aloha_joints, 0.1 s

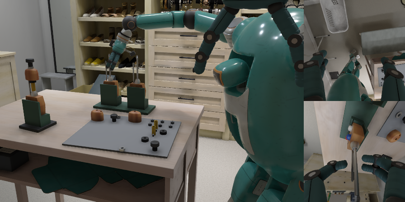R joints 67 93 -59 84 93 -60 -77, 549 -528 192, 44 -2 -90, 5 100 0, 30, tips 0 -24 129, 12 24 130, -12 23 130. L joints 107 113 -67 111 -62 111 -7, 300 437 381, 0 0 -100, 82 -58 -1, 126, tips 0 75 145, 12 -74 147, -12 -74 147. Torso joints 473. Base. Camera 485 837 466, -10 -95 -31, -99 10 0
[1.870, 1.971, -1.165, 1.936, -1.085, 1.946, -0.125, 1.00, 0.000, 0.075, 0.145, 0.012, -0.074, 0.147, -0.012, -0.074, 0.147, 1.175, 1.618, -1.033, 1.469, 1.626, -1.040, -1.341, 0.24, 0.000, -0.024, 0.129, 0.012, 0.024, 0.130, -0.012, 0.023, 0.130, 0.473, 0.000, 0.000, 0.000]

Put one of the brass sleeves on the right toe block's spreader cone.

[1.868, 1.971, -1.167, 1.937, -1.085, 1.945, -0.125, 1.00, 0.000, 0.075, 0.145, 0.012, -0.074, 0.147, -0.012, -0.074, 0.147, 1.314, 1.529, -1.048, 1.310, 1.646, -1.299, -1.413, 0.23, 0.000, -0.023, 0.129, 0.012, 0.022, 0.130, -0.012, 0.023, 0.130, 0.474, 0.000, 0.000, 0.000]
